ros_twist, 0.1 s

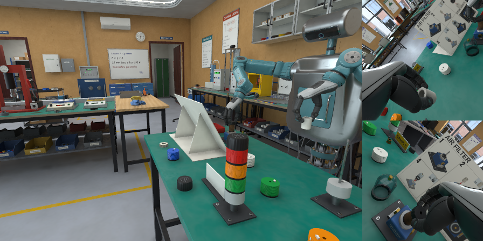R 493 -186 119, -1 -1 -100, 97 23 -1, 28, tips 16 25 124, 24 68 124, 6 69 125. L 447 220 226, 0 0 -100, -94 34 0, 22, tips 15 -28 124, 21 -63 125, 4 -67 125. Base. Camera 1084 731 398, -29 -92 -25, -95 31 -2

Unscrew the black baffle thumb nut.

right_twist: {linear: {x: 0.000, y: 0.000, z: 0.000}, angular: {x: 0.01, y: -0.01, z: 1.21}}
right_gripper: {position: 0.013}
right_thumb: {thumb_x: -0.003, thumb_y: -0.012, thumb_z: 0.005}
right_index: {index_x: 0.000, index_y: 0.000, index_z: 0.000}
right_middle: {middle_x: 0.000, middle_y: 0.000, middle_z: 0.000}
left_twist: {linear: {x: 0.003, y: 0.000, z: 0.005}, angular: {x: -0.01, y: -0.03, z: 0.00}}
left_gripper: {position: 0.007}
left_thumb: {thumb_x: 0.000, thumb_y: 0.000, thumb_z: 0.000}
left_index: {index_x: 0.000, index_y: 0.000, index_z: 0.000}
left_middle: {middle_x: 0.000, middle_y: 0.000, middle_z: 0.000}
cmd_vel: {linear: {x: 0.000, y: 0.000}, angular: {z: 0.00}}
